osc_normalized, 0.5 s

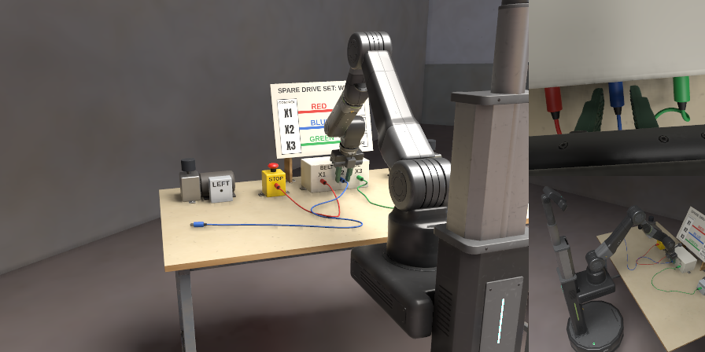R 708 -94 53, 36 -1 -93, -2 -100 0, 30. Base. Camera -822 598 509, 94 -24 -26, -25 -97 -3

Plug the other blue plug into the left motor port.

[-0.238, 0.361, 0.307, 0.001, 0.006, 0.223, 0.45, 0.000, 0.000, 0.000]
